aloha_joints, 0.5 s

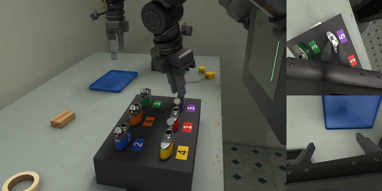R joints 129 28 -128 91 -72 33 147, 563 -289 154, 0 0 -100, 0 -100 0, 110. L joints 128 7 -109 123 -41 29 78, 335 -5 126, -19 -18 -97, -70 72 0, 16. Torso joints 565. Camera 337 615 396, 14 -90 -42, -99 -13 -4
[2.236, 0.119, -1.900, 2.149, -0.720, 0.498, 1.368, 0.15, 2.244, 0.485, -2.237, 1.588, -1.251, 0.580, 2.567, 1.00, 0.565]

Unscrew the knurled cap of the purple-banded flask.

[2.286, 0.126, -1.852, 2.335, -0.746, 0.208, 2.365, 0.09, 2.243, 0.486, -2.238, 1.588, -1.250, 0.579, 2.567, 1.00, 0.566]
